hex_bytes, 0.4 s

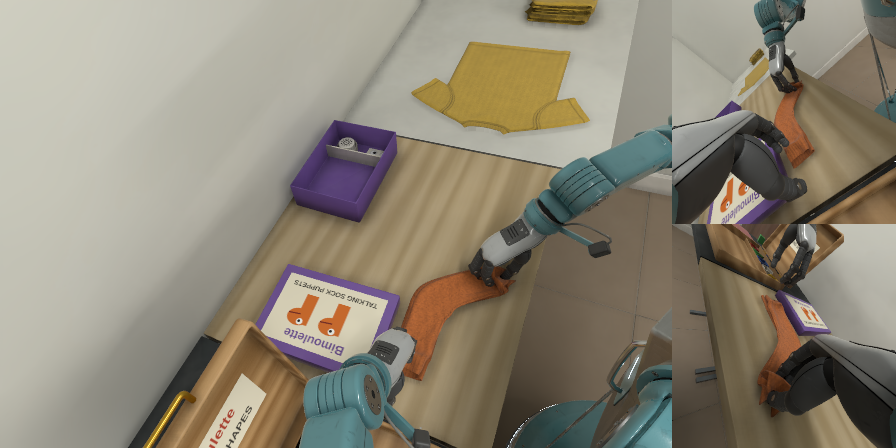R 179 748 427, -5 100 -1, -98 -5 -19, 17, tips 15 28 125, 21 59 126, 5 61 125. L -14 687 234, 0 100 0, -38 0 -92, 53, tips 15 -13 124, 21 -81 125, 4 -81 125. Base. Camera 1544, -12 78 61, 99 16 0

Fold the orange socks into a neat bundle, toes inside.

80685280C800800800FE08028548018007A08017FE7A9801800800800800800800710800800800800800800800800800800800800
